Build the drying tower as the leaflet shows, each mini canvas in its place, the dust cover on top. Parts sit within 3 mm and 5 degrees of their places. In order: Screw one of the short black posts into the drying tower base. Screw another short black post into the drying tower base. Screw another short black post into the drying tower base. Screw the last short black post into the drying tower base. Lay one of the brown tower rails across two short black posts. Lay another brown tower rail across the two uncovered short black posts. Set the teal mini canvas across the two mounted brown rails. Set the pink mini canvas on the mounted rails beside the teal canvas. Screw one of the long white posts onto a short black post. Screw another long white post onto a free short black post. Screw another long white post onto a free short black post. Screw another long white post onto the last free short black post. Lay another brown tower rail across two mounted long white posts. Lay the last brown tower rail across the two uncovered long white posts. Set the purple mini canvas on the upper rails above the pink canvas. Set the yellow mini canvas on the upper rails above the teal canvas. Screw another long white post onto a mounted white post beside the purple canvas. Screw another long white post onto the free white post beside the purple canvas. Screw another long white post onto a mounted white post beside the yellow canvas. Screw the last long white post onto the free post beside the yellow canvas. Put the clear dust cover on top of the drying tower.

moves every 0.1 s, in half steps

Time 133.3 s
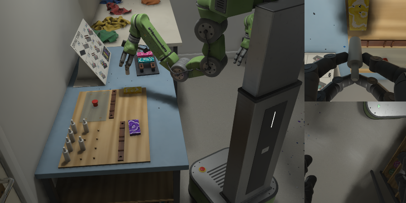C536 R637719649500600500411500454126t518426647i518574647m482574647r482426647e642685577 L453683582459591501497499400016t518515646i518483646m482494642r482506642e526676550

L541506626503552499500
L543506627503550499500
L541506626503548499500
L541506626500548500500
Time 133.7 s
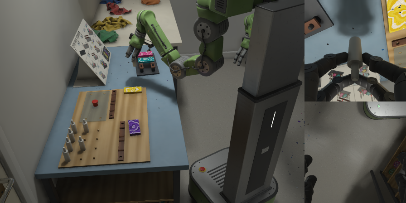C536 R637719649500600500411500454126t518426647i518574647m482574647r482426647e642685577 L461684609462591515463500407016t518515646i518483646m482494642r482506642e527678558

L541504628500548500500
L541506628503546499500
L540506625503544499500
L540506625502542501500
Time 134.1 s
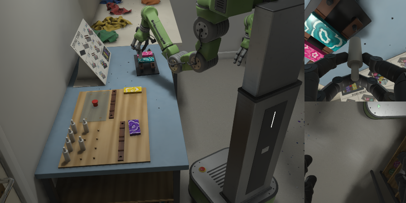C536 R637719649500600500411500454126t518426647i518574647m482574647r482426647e642685577 L469686635469592525436499423016t518515646i518483646m482494642r482506642e525676569

L541504626502542501500
L541504628503540499500
L541504628503536499500
L541506628502534501500
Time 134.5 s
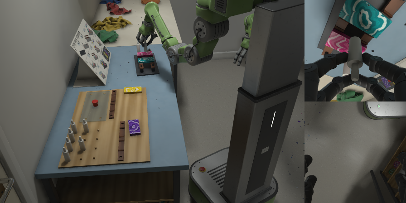C536 R637719649500600500411500454126t518426647i518574647m482574647r482426647e642685577 L478687662477592532418500443016t518515646i518483646m482494642r482506642e525671583

L541506626502532501500
L538512620503528499500
L535518608504522500500
L525530577504514500500
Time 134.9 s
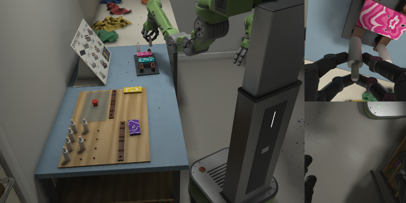C536 R637720649500600500411500454126t518426647i518574647m482574647r482426647e642685577 L485690686483592536409500459016t518515646i518483646m482494642r482506642e525661596

L515534543502508501500
L506524516
hold
L499500497503500499500
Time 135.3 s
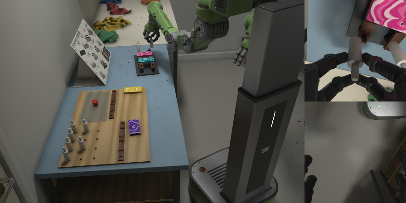C536 R637719649500600500411500454126t518426647i518574647m482574647r482426647e642685577 L486695690484592537408500461016t518515646i518483646m482494642r482506642e526659599

hold
hold
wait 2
L500500496
L498500495
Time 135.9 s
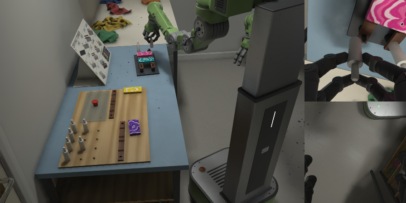C536 R637720649500600500411500454126t518426647i518574647m482574647r482426647e642685577 L486695690484591537408500461016t518515646i518483646m482494642r482506642e526660598

hold
hold
hold
L498498499
L495498497
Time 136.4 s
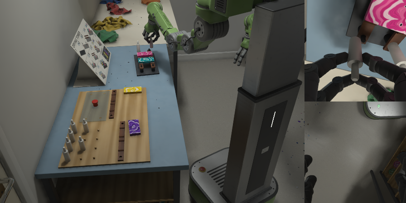C536 R637720649500600500411500454126t518426647i518574647m482574647r482426647e642685577 L486695689484591537408500461016t518515646i518483646m482494642r482506642e525660598

L489498495
L489500495499500502500
L488500497
L490500497
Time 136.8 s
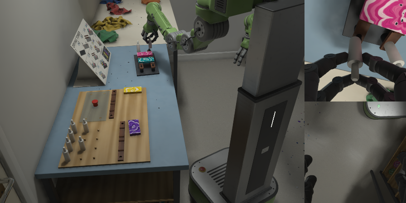C536 R637719649500600500411500454126t518426647i518574647m482574647r482426647e642685577 L483695689484592537408499461016t518515646i518483646m482494642r482506642e525659598

L490502497502498501500
L493506497
L495508496
L499508497499500502500
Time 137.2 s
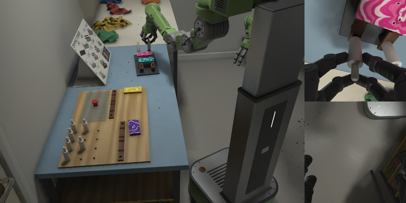C536 R637720649500600500411500454126t518426647i518574647m482574647r482426647e642685577 L482696689483591537408499460016t518515646i518483646m482494642r482506642e524659598

L501510498
L501510498
L502512496
L502512496
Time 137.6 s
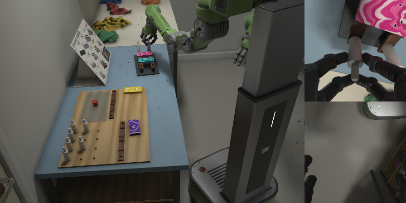C536 R637720649500600500411500454126t518426647i518574647m482574647r482426647e642685577 L482699689482591537408498460016t518515646i518483646m482494642r482506642e524660598

L501508498
hold
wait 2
Lt500494498i500508498m500502499r500498499
L502496496t500499500i500501500m500501500r500499500
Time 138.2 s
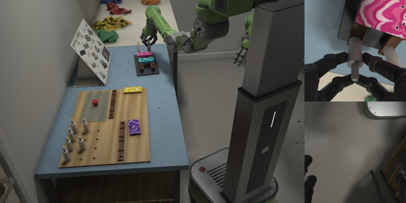C536 R637720649500600500411500454126t518426647i518574647m482574647r482426647e642685577 L482700689482591537408498460016t518515646i518483646m482494642r482506642e524660597

Lt500501500i500499500m500499500r500501500
L501492498t500502500i500499500m500498500r500502500
L499478497t500502500i500498500m500498500r500502500
L500460496t500502499i500498499m500497500r500503500
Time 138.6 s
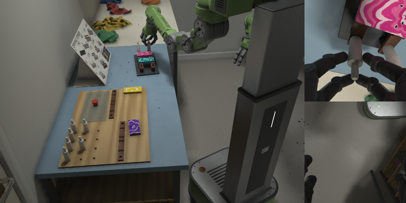C536 R637720649500600500411500454126t518426647i518574647m482574647r482426647e642685577 L482698689482591537408498460021t518518647i518481646m482492642r482508642e524660598

L496448485t500508500i500492500m500488502r500513502
L492446470500496500500i500494500m500486503r500514503
L479460437500490500500m500487503r500513503
L468476405500484500500m500492502r500508502
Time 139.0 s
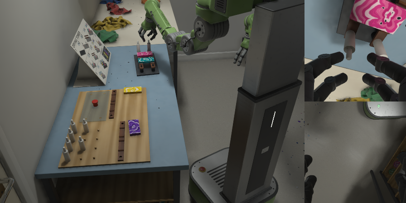C536 R637720649500600500411500454126t518426647i518574647m482574647r482426647e642685577 L480689683481591537410498457035t518525646i518475646m482479645r482521645e523660595

L460492379500480500500
L456500370502476501500m500498501
L455504367502472501500m500498501r500502501
L455504367500470500500
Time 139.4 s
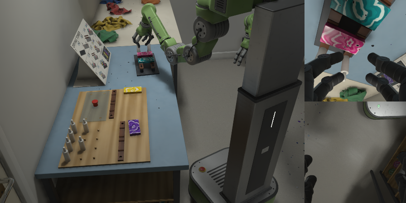C536 R637719649500600500411500454126t518426647i518574647m482574647r482426647e642685577 L471688657475590535418499443036t518526647i518474646m482474647r482526646e523672581

L457504368500470500500
L457506368500468500500
L457506368500464500500
L457504368499462502500
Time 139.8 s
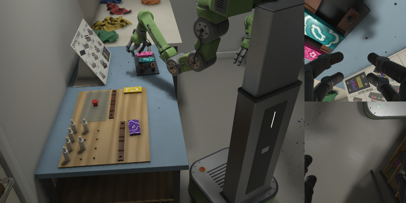C536 R637719649500600500411500454126t518426647i518574647m482574647r482426647e642685577 L462689631467590530433500426036t518526647i518474646m482474647r482527647e523679567

L457504368499462502500
L457504368499460502500
L457506368499460502500
L456504370499458502500
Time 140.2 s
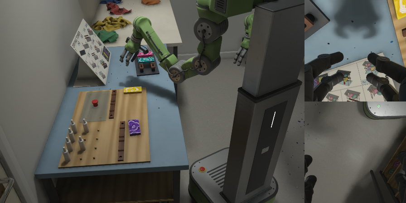C536 R637719649500600500411500454126t518426647i518574647m482574647r482426647e642685577 L453690604460589520455500411036t518526647i518474646m482474647r482527647e525683555

L456504370499458502500
L456504370499458502500
L457506368498456504500
L457504368500456504500
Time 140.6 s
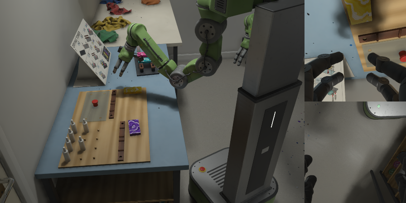C536 R637719649500600500411500454126t518426647i518574647m482574647r482426647e642685577 L443691577454588508483500401036t518526647i518474646m482474647r482527647e525685547

L456504370500458504500
L456502370498458504500
L456502370499458502500
L456504370499458502500
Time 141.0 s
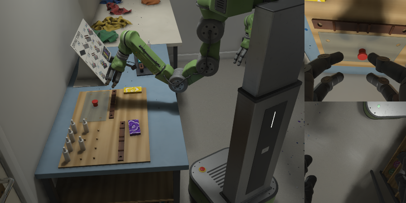C536 R637719649500600500411500454126t518426647i518574647m482574647r482426647e642685577 L434691551452588494512500401036t518526647i518474646m482474647r482527647e521686541

L456504370498458504500
L459502369496460503500
L458502371496460503500
L458502371498462504500
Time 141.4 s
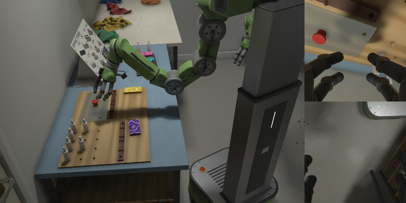C536 R637719649500600500411500454126t518426647i518574647m482574647r482426647e642685577 L425692524455587480540500408036t518526647i518474646m482474647r482527647e514684534

L456502370498464504500
L456502370498466504500
L456502370496466503500
L458502371496468503500
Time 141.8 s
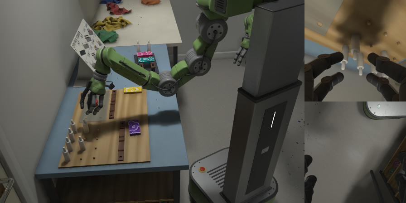C536 R637719649500600500411500454126t518426647i518574647m482574647r482426647e642685577 L417693500459586471559500419036t518526647i518474646m482474647r482527647e505680526

L458500371498472504500
L457500373498474504500
L458500375498476504500
L460502385496480503500
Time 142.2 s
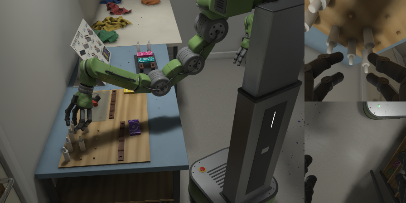C536 R637719649500600500411500454126t518426647i518574647m482574647r482426647e642685577 L406694470466586461575500434036t518526647i518474646m482474647r482527647e495671515

L471500408498486504500
L479498437499490502500
L491498469
hold
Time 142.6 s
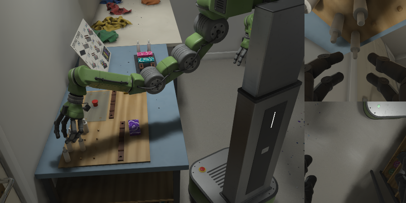C536 R637719649500600500411500454126t518426647i518574647m482574647r482426647e642685577 L401694456469585458580500440036t518526647i518474646m482474647r482527647e490664509

L502498501
hold
hold
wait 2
L504498502
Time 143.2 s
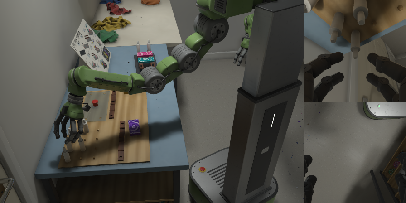C536 R637719649500600500411500454126t518426647i518574647m482574647r482426647e642685577 L401695456468585458580500440036t518526647i518474646m482474647r482527647e490664509

hold
hold
hold
L498508495
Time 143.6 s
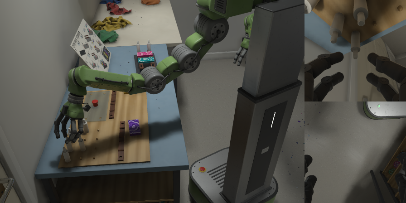C536 R637719649500600500411500454126t518426647i518574647m482574647r482426647e642685577 L401694456468585458580500440036t518526647i518474646m482474647r482527647e490664509

L494520488
L491532482
L487538481
L486542478
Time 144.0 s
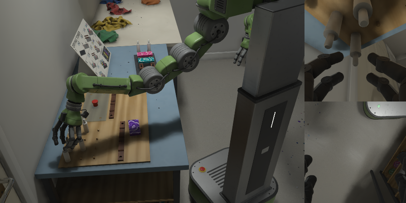C536 R637719649500600500411500454126t518426647i518574647m482574647r482426647e642685577 L399702453469585458580500440036t518526647i518474646m482474647r482527647e489663507

L486540478
L491534482
L493524488
L496512494
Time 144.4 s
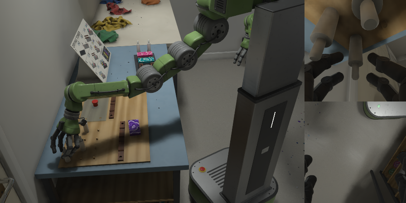C536 R637719649500600500411500454126t518426647i518574647m482574647r482426647e642685577 L396709449469585458580500440036t518526647i518474646m482474647r482527647e487660505

L501502498
hold
hold
Lt500497500i500502501m500503500r500497500
Lt500492500i500507501m500509500r500491500
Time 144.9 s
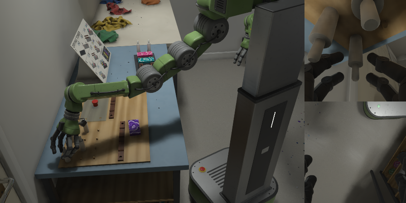C536 R637719649500600500411500454126t518426647i518574647m482574647r482426647e642685577 L396709449468585458580500440033t518524647i518475647m482475647r482525647e487660505

Lt500488500i500512500m500512500r500487500
Lt500497500i500505499m500504499r500495499
Lt500494498i500510497m500510497r500490497
Lt500490496i500515494m500515494r500486494
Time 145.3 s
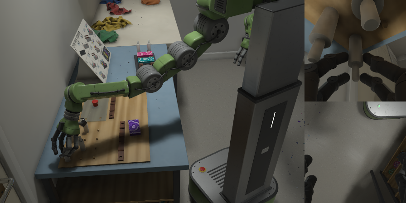C536 R637719649500600500411500454126t518426647i518574647m482574647r482426647e642685577 L396709449468585458580500440018t518517646i518483646m482486645r482513645e487660505

Lt500488495i500516494m500516494r500485494
Lt500488495i500516494
Lt500488496m500506498
Lr500494498
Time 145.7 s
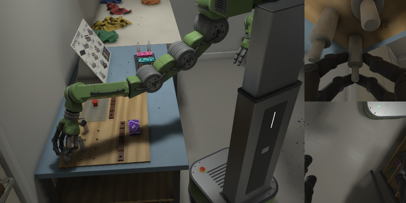C536 R637719649500600500411500454126t518426647i518574647m482574647r482426647e642685577 L396709449468585458580500440016t518516646i518483646m482494643r482506642e487660505

hold
L503494499
L503476499
L504452502
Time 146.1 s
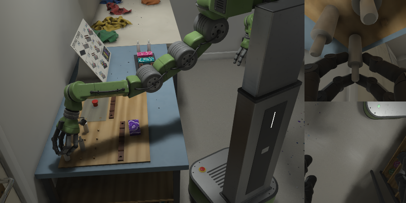C536 R637719649500600500411500454126t518426647i518574647m482574647r482426647e642685577 L396706449468585458580500440016t518516646i518483646m482494643r482506643e487659505

L509422518499504502500
L518404537500508500500
L529404569500514500500
L538418596500520500500
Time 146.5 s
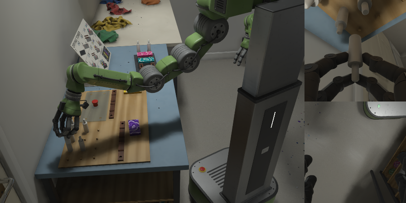C536 R637719649500600500411500454126t518426647i518574647m482574647r482426647e642685577 L400688459465585460576501434016t518516646i518483646m482494643r482506643e489662508

L547444616501528498500
L549462625501532498500
L549478630501538498500
L548486632501542498500
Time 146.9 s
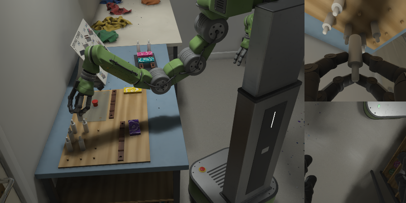C536 R637719649500600500411500454126t518426647i518574647m482574647r482426647e642685577 L409681485456584469558501418016t518516646i518483646m482494643r482506643e497671518

L548496632501544498500
L548502632501546498500
L548506632501550498500
L548508632501552498500
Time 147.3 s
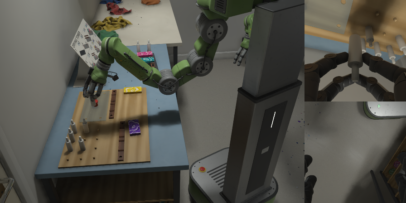C536 R637719649500600500411500454126t518426647i518574647m482574647r482426647e642685577 L418681512449584485528500404016t518516646i518483646m482494643r482506643e507678527

L549512630501554498500
L549514630500554500500
L549514630500556500500
L548514632501556498500
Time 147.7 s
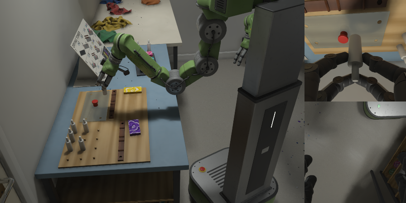C536 R637719649500600500411500454126t518426647i518574647m482574647r482426647e642685577 L428684540447584505490499400016t518516646i518483646m482494643r482506643e517683534

L547514629501556498500
L549514630501554498500
L549514628501554498500
L551514629501554498500
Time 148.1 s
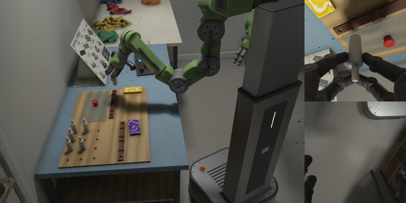C536 R637719649500600500411500454126t518426647i518574647m482574647r482426647e642685577 L438687567453585523454499411016t518516646i518483646m482494643r482506643e522686539

L551512629502552501500
L554512628502550501500
L557512627503548499500
L557514625501546498500
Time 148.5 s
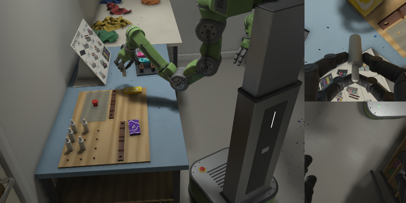C536 R637719649500600500411500454126t518426647i518574647m482574647r482426647e642685577 L449690593464585538427499432016t518516646i518483646m482494643r482506643e525687545

L558514623500542500500
L560512624502538501500
L560512620503534499500
L560512611503530499500
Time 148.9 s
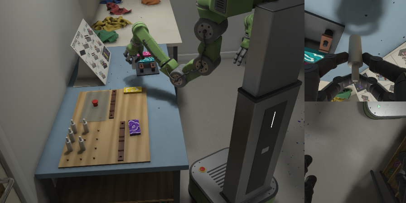C536 R637719649500600500411500454126t518426647i518574647m482574647r482426647e642685577 L461693619475585546412500453016t518516646i518483646m482494643r482506643e526686553

L550508586500522500500
L536506559500514500500
L518502531
hold
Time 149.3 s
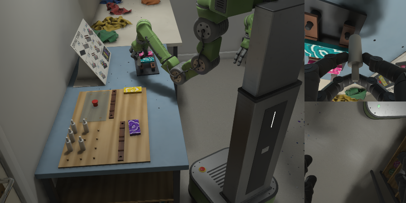C536 R637720649500600500411500454126t518426647i518574647m482574647r482426647e642685577 L467694630479585548408499460016t518516646i518483646m482494643r482506643e527686558

hold
hold
hold
L503498499
L505500503502500501500
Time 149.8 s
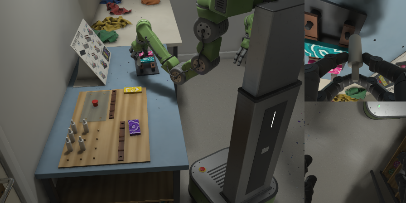C536 R637719649500600500411500454126t518426647i518574647m482574647r482426647e642685577 L467694630479585548408500460016t518516646i518483646m482494643r482506643e527686558

L509500504
L510500507
L510498507499500502500
L510500507
